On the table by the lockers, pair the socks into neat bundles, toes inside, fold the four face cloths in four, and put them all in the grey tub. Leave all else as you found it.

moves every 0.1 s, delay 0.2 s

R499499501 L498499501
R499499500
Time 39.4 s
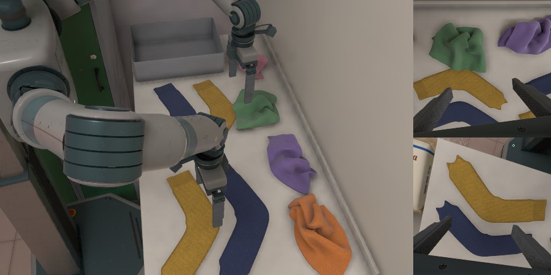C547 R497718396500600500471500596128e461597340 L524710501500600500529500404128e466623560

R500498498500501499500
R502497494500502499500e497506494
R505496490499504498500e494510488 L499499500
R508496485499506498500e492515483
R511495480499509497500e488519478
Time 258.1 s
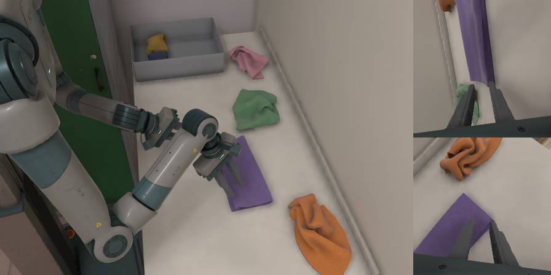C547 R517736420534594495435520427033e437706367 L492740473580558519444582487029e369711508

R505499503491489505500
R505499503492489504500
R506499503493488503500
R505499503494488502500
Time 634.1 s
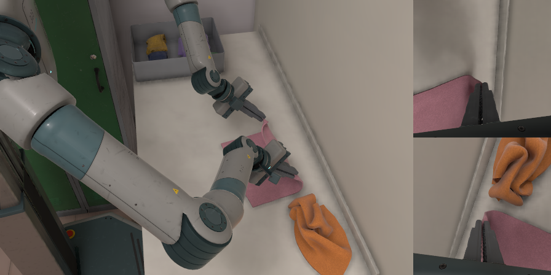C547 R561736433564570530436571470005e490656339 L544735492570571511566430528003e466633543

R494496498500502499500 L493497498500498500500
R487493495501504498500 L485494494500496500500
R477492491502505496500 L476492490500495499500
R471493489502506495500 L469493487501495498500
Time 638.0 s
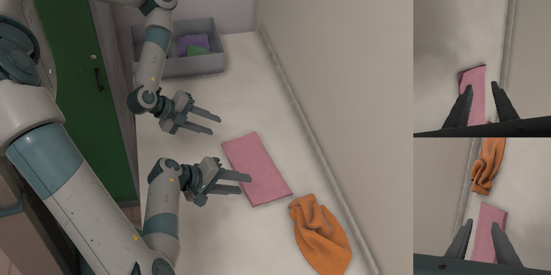C547 R523730420577556530448583480041e467665319 L504729478578559519552421533040e459653541

L500500498488490498500e500502498
L501500498486488498500e500502498
L501500497483486497500e499503498
L502499496481484497500e499503498
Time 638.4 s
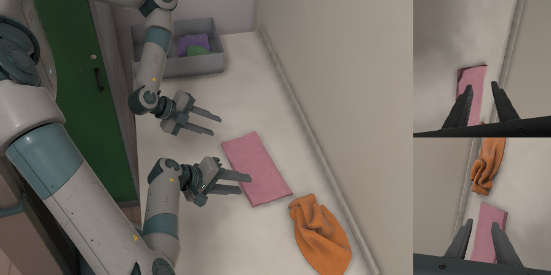C547 R523730420577556530448583480041e467665319 L504729477578560519548424544040e459653540

L502499496480482496500e499504498
L502499496478480496500e499505498
L502499496477479496500e498505498
L502499496475477496500e498505498
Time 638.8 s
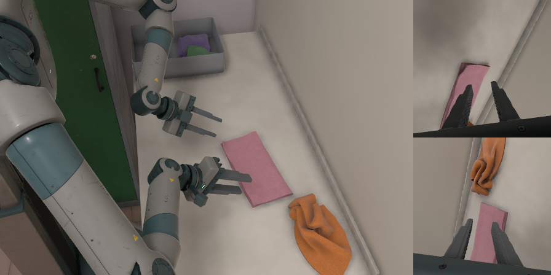C547 R523730419577556530448583480041e467665319 L505730476576562520536435567040e458654540

L502499495474476495500e498505498
L502499495473474495500e498506497
L503499495472473494500e498506497
L503499495471471494500e497506497
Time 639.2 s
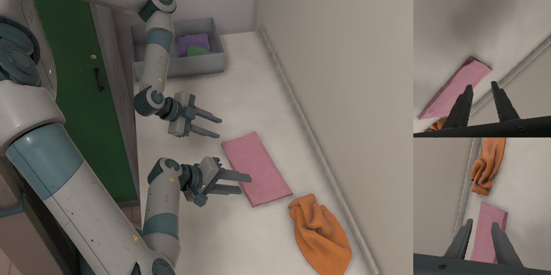C547 R523730419577556530448583480041e467665319 L506730474573565522514456589040e458656539

L503499495470470494500e497506497
L502499495470469494500e497506497
L502499495469468494500e497507497
L502499495469466494500e497507497
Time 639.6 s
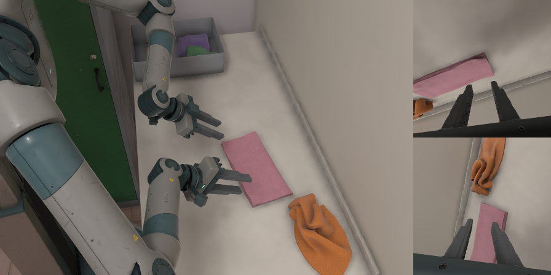C547 R523730419577556530448583480041e467665319 L507730472569569522481487597040e457658538

L502499495469465494500e497507497
L502499495469465494500e497507497
L502499496470464495500e497507497
L502499496470464495500e497506497
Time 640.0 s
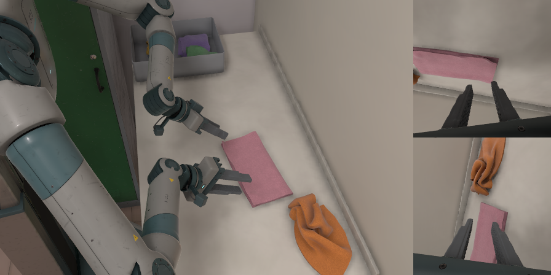C547 R523730420577556530448583480041e467665319 L508730470564574523442526578040e455661537

L502499496471463495500e497506497
L501499496471463494500e496507497
L501499496472463495500e496507497
L501498496473464495500e497506497
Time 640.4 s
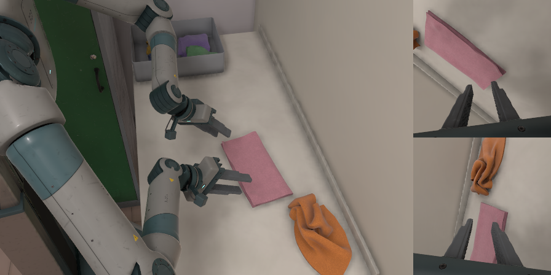C547 R523730419577556530448583480041e467665319 L509730469559578522422547541040e454663536

L501499496474464496500e497506497
L501499496475465496500e497506497
L501499497477466497500e497506497
L500499497478467497500e497505497
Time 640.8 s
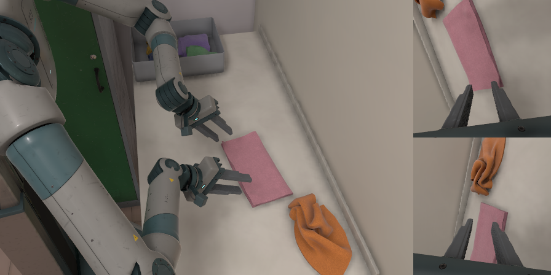C547 R523730419577556530448583480041e467665319 L510730467553582520418556490040e453665535

L500499497479468497500e497505497
L500499497480469497500e497505498
L500498498482470498500e497505498
L500498498483472498500e498504498
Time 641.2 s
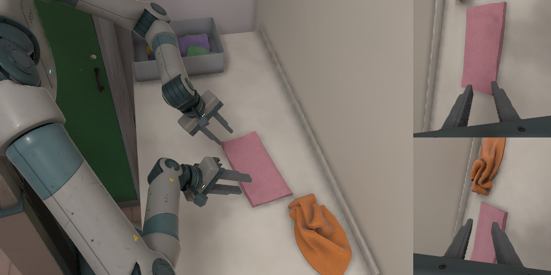C547 R523730419577556530448583480041e467665319 L511730466548586518432549446040e452667534

L499499498485474499500e498504498
L500499498486476499500e498504498
L499499499487479499500e498504498
L499499499489481499500e498503499
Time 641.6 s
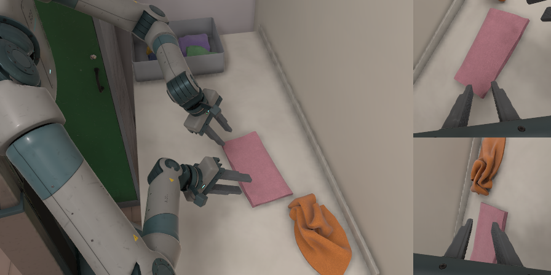C547 R523730420577556530448583480041e467665319 L511729465544589516456536418040e451669534

L499499500490483499500
L499499499492485500500e499502498
L499498499493488500500
L499499499495491500500
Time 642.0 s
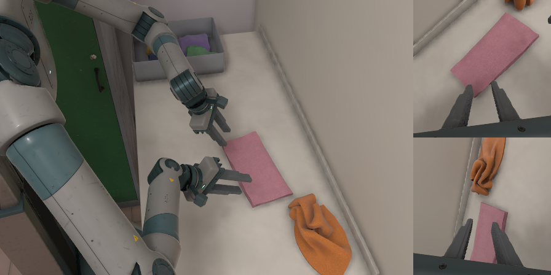C547 R523730420577556530448583480041e467665319 L511729464541590513476524406040e450670533

L499499500496494500500e500500499
L499499500498496500500
hold
hold
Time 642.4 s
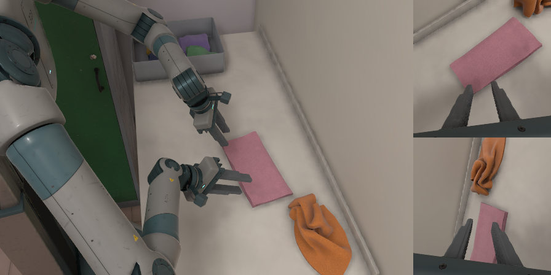C547 R523730419577556530448583480041e467665319 L511729464539591512488518402040e449671533

hold
R501498501497499502500
R504497503494497505503 L500500500499499500503
R507496505489495509500 L500501499499498500500
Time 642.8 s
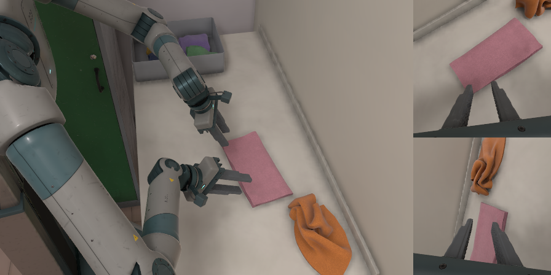C547 R523731419577556530448583480041e467665319 L511729464538592512490517402040e450671533

R510496506486493512500e532476513 L501501498498497500500
R511496508484492514500 L501502497498497500500
R511496508483491514503 L501502497498496500504
R511496509483490514500 L501502497498496500500
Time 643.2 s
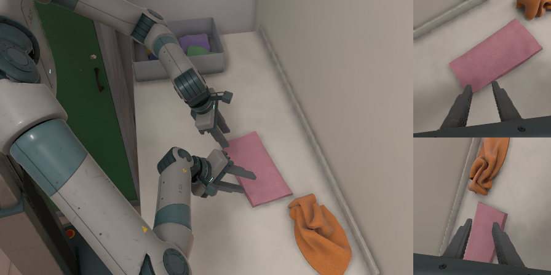C547 R526730421569567527441574467044e473661321 L512730463538592512492516402043e450671532

R511496509484489513500 L501501496498496500500
R511496510485489512500 L501501497498496500500
R510497511485489512504 L501502497498496501504
R511498511485488510500 L501502497498496501500
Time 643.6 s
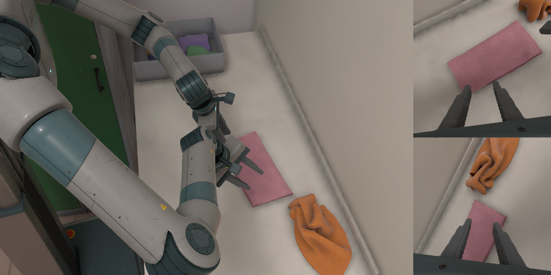C547 R531729424553583519436554446047e487651330 L513731462537592511497513401047e449672530

R511498512486487509500 L502502496498496501500
R511499513487486509500 L502502496498496500500
R511499515488485509504 L502502496498496500503
R511500517489484510500 L501503496498496500500
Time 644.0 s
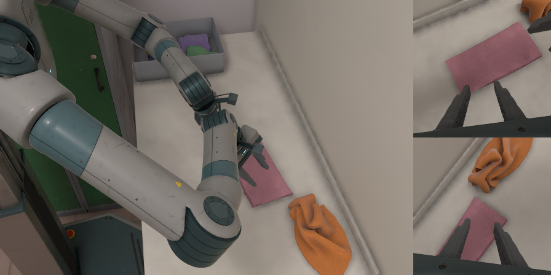C547 R534729427542590513439539431051e493646336 L513732461535593511501512401051e449673528

R511501519489482510500 L501502496498495501500
R511501522490481510500 L501503496497495501500
R510501523491480510503 L502502497497495501504
R508502523492480509500 L502503496497495500500
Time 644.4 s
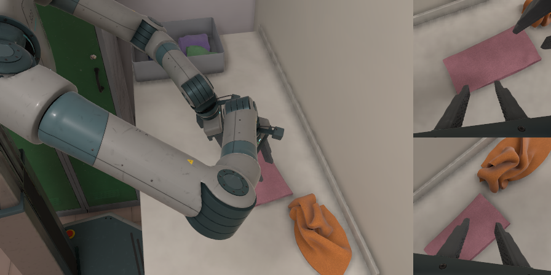C547 R539730433528596507452520415055e502640349 L514733459534594511506509401054e449674525

R507503523493480509500 L503503496498495500500
R506504524494479508500 L503503496498495501500
R504505523495479507505 L503504496498494501504
R503505523496479506500 L503504496497494501500
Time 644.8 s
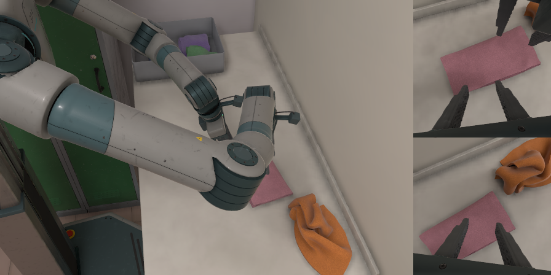C547 R542731439517598504469509406058e506638358 L515734458533594510511506401058e449675524

R502506522497479505500e505499534 L503506495497494501503
R500509522497479505500 L504507495498494501500
R499512522497479505505 L505508495498493501500
R498515522497479505500 L506510495498492501500
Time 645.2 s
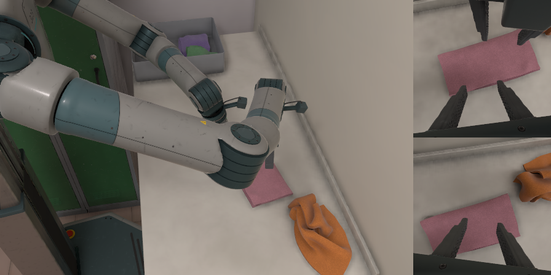C547 R544733447509600503492503400063e508638369 L517736456530595509518504402065e449676521

R497517523497479505500 L507511495497492501504
R496517522498481505500 L507511495497493501500
R496516520498483505503 L506510497498494501500e504499490
R496513515498486504500 L504507497498495501500
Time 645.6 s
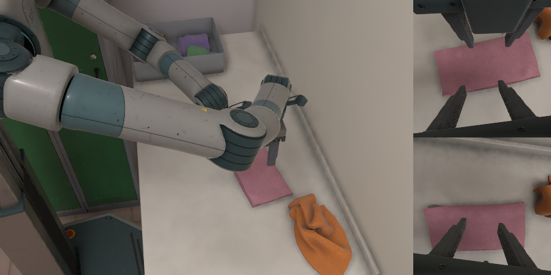C547 R544740455501600500519500402068e508641383 L520740454528596509528501404069e449677515

R497509511499489502500 L503505497
R497505507 L502503498499497500500
R498502503500497500500
R498500501
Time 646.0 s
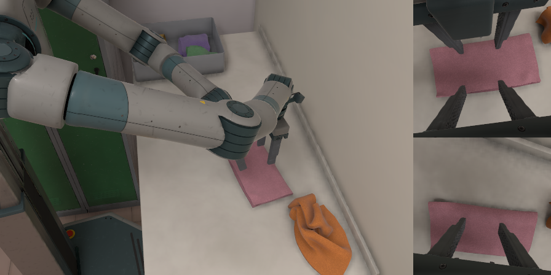C547 R543743459497600499532500405071e507643391 L521743453526596509532500405069e450677513

L499499501
hold
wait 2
R499505500 L500505501
R499512500 L502512501
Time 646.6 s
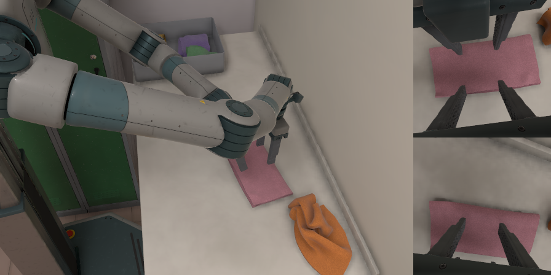C547 R543744460497600499533500406071e507643391 L521743453526596509533500406069e450677513

R499520500 L504520500
R500523500 L505523500
R500522500 L505522500
R499517499 L504517501
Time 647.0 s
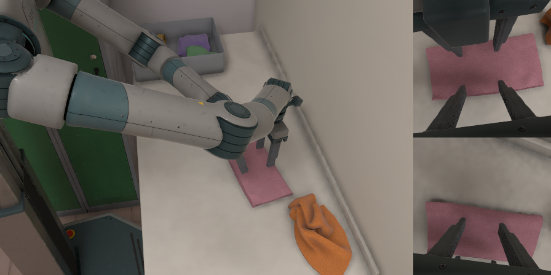C547 R543748460497600499533500406071e506645392 L523748453526596509533500406069e450678511

R498510500 L502510501
R498504500
hold
hold
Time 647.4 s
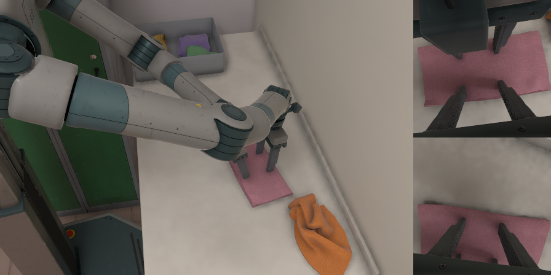C547 R543754459497600499533500406071e504650395 L524753453526596509533500406069e449679509

hold
R499501500 L499500500
R499502500 L499501500
R498503500 L499501500
R498503500500500500490 L500501501500500500492
hold
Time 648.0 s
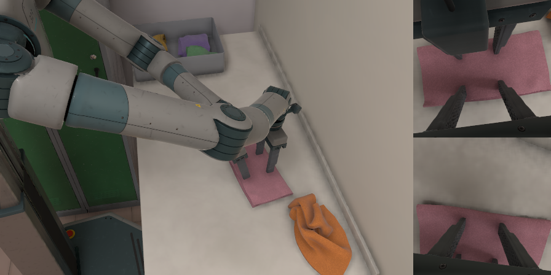C547 R544755459497600499533500406071e504650395 L524754453526596509533500406069e449679508

L500501501
hold
R499502500500500500490 L500501501500500500490
hold
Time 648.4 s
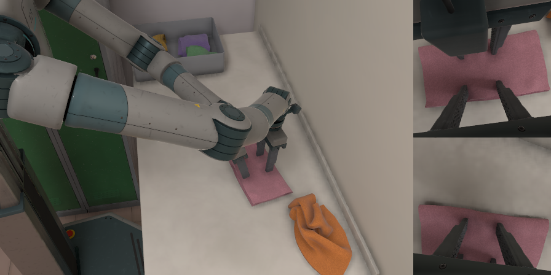C547 R543755459497600499533500406061e504650396 L524754453526596509533500406061e449679508

L499502501
hold
R498502500500500500490 L499502501500500500490
hold
hold
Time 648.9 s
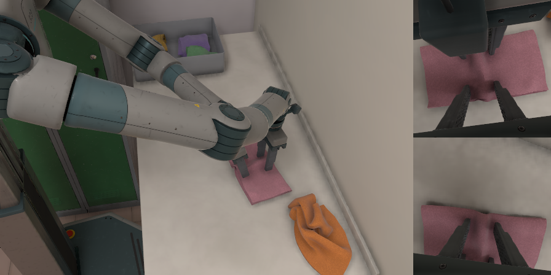C547 R543755459497600499533500406051e504650396 L524754453526596509533500406051e449679508

L499502501
R498503500500500500492 L500502501500500500491
hold
R499502499499500500497
L499502501
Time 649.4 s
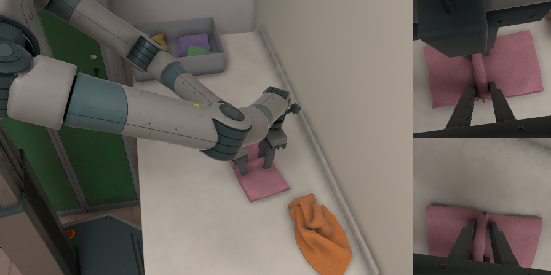C547 R543755460497600499533500406033e504650396 L525754453526596509533500406032e449679508

R499502499500500500492 L499502501500500500490
hold
R499503499500500500490 L499502501500500500490
hold
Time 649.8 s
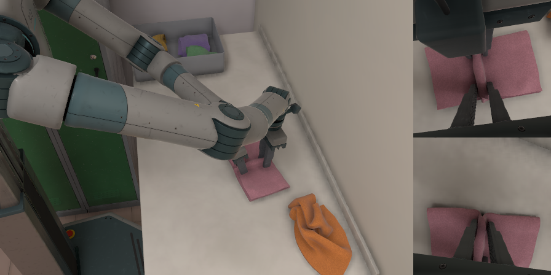C547 R543755460497600499533500406024e504650396 L525754453526596509533500406023e449679508

R498502500500500500492 L499502501500500500492
R498502500500500500492 L499503501500500500492
R499503500500500500493 L499503501500500500493
R499503500500500501493 L499502501500500500493
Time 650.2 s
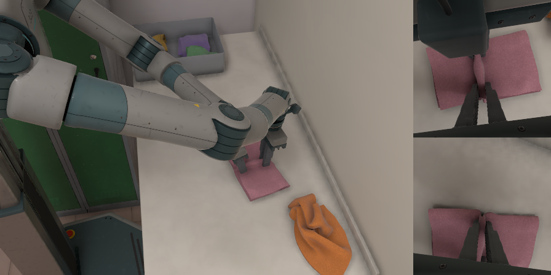C547 R543755459497600499533500406014e504650396 L525754453526596509533500405015e449679508

R499502500500500501494 L499502501500500500493
hold
R499503500500500500500
L499503501
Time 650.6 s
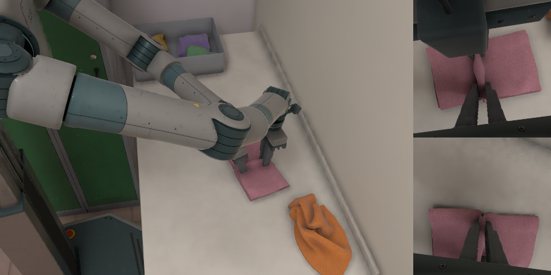C547 R543755459497600499533500405013e503650396 L525754453526596509532500405014e449679508

R498502500
hold
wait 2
R499494500 L499494501
R499484500 L499485501
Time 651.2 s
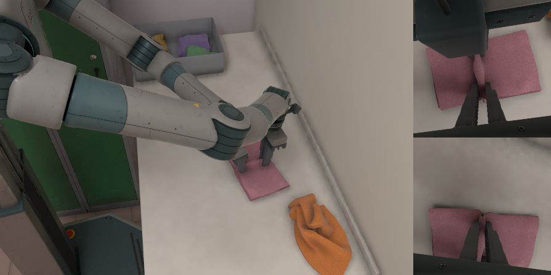C547 R543755459497600499533500405013e504650396 L525754453526596509532500405014e449679508

R499469499 L499471501
R499456499 L498459501500500500494
R499447499501503500500 L498449503501503500494
R499442499502507501500 L497444505503507500494e515479515
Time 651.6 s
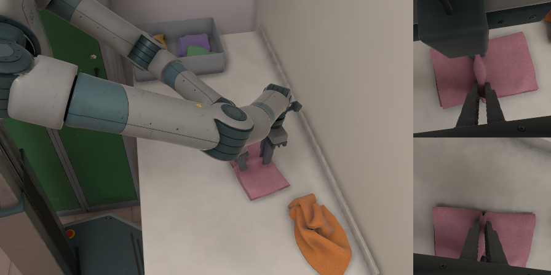C547 R544751459497600499532500405012e505648394 L525751453526596509532500405012e450678509

R500443499504513502500 L498444508505512501500e518475517
R500448499505517502500e509475478 L498448510506516502500e518473518
R501458498506519502500 L499459511507519502500
R501468498507519502500 L500468510507520502500
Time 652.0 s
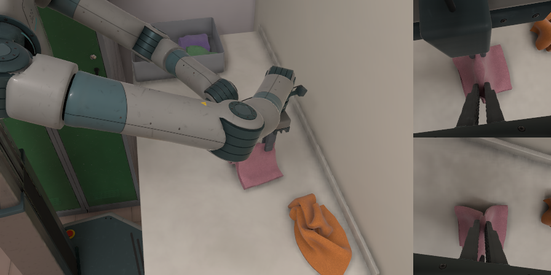C547 R544733459497600501526502403012e509639386 L525733454527596509526502403011e454673514

R501476498508519501500 L500476510508520501500
R502481497508520500500 L501481511508519501500
R502483496508520500500 L502483511508520500500
R502485496509521499500 L503485511509520499500
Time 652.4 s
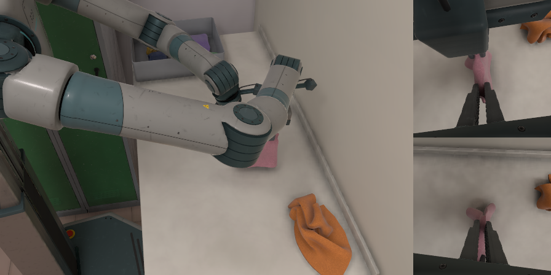C547 R545722458496599510504510401012e510634377 L525722457528596511504510401011e458665520

R502486496510521498500 L505486511509521498500
R502488496510521498500 L505488511510521498500
R502489496510521497500 L506489511510521497500
R502490496510521497500e494503474 L506490510510521497500
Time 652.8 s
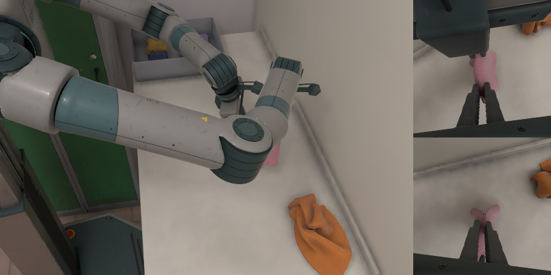C547 R546717457501598520481520404012e509634367 L526717461532594514482520404011e461660524

R502491497510521497500e494503477 L507491511509521497500
R501493497509521497500 L507494511509521497500
R500496498509521496500 L507495510509521496500
R500497499508520495500 L507497509508521496500e501487517
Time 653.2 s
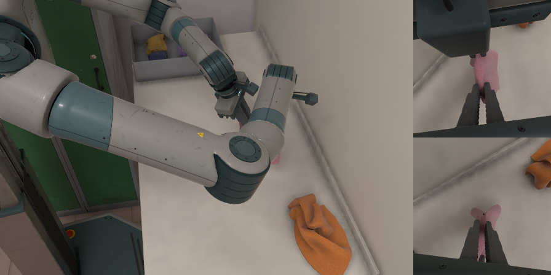C547 R547713455511595529460531414012e507635358 L529714464538591516460532414011e462655528

R500498500508520495500 L508498509508520495500e500487518
R500498500508520494500 L508498509507520494500
R500499500507520494500 L508499509507520494500
R499499500507520493500 L509498509506520493500
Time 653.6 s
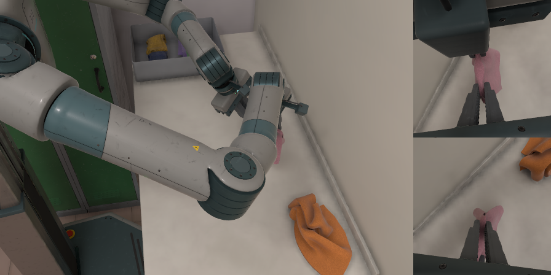C547 R547713455523591534443541429012e504638352 L532713467546587514443542429011e463651534

R500499500506520492500 L509498508506520492495
R500499500506520491500 L509499509506520492495
R500499500506520490500 L510499508506520491500
R499498501505520490500 L511499508506520490500
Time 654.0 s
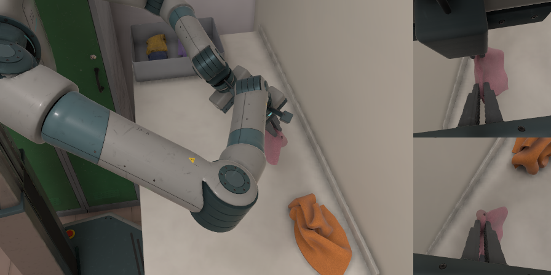C547 R548713454538586534432551447009e501643350 L536713470556583509432551447008e461648540

R499498501505518491500 L510499507505519491500
R499498501504516491500 L509499507504517491500
R499498500504513493500 L507499506503514493500
R499499500503510494500 L505499504502511495500
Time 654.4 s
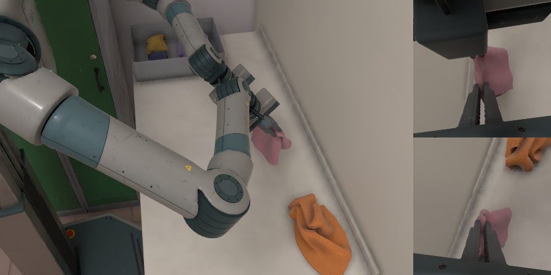C547 R548713454553580529428561466009e498651352 L540713472565576500429561466008e459647547

R499499500502507496500 L503498502502507497500
R499499500
R499498500500502499500 L499499500501501499500
hold
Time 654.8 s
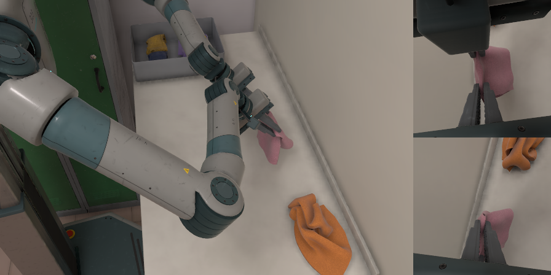C547 R548713454562575524429566477009e496656354 L542713473569572493429566477008e456646551

hold
R499499500
hold
hold
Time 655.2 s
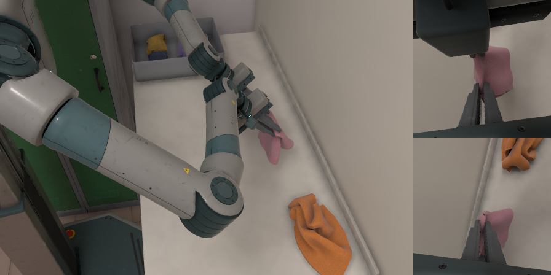C547 R548713454563574523429567478009e496656355 L542713473570572493429567478008e456646552

hold
hold
hold
L499499501
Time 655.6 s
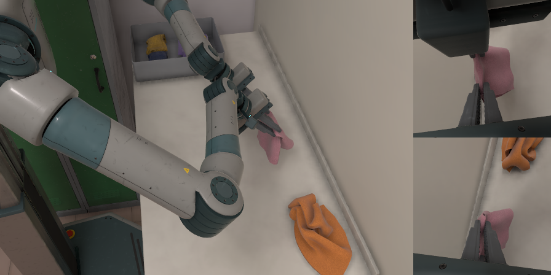C547 R548713454563574523429567478009e496656355 L542713473570572493429567478008e456646552

hold
hold
hold
hold
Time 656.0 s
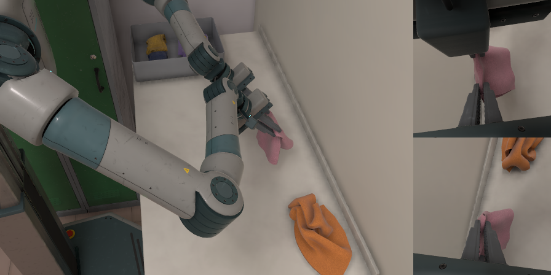C547 R548713454563574523429567478009e496656355 L542713473569572493429567478008e456646552

hold
hold
hold
hold
hold
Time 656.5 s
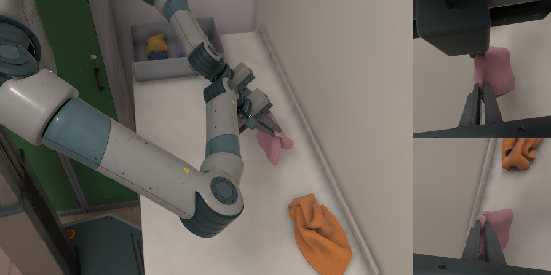C547 R548713454563574523429567478009e496656355 L542713473570572493429567478008e456646552

hold
hold
hold
hold
hold
